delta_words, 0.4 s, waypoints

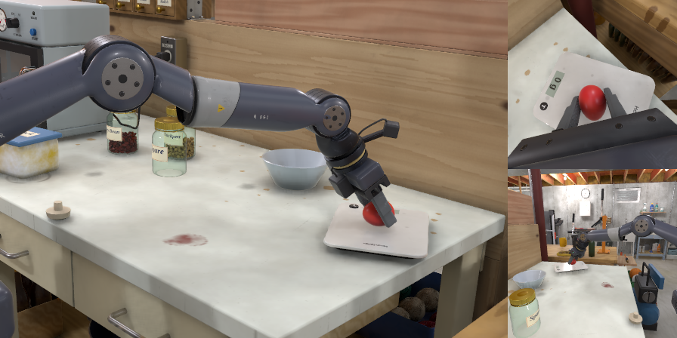R 235 408 1115, 52 83 22, 38 0 -92, 45. Camera 455, 1 29 96, 100 -4 0

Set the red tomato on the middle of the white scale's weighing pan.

R right 1 down 10 tipaway 0 close 2
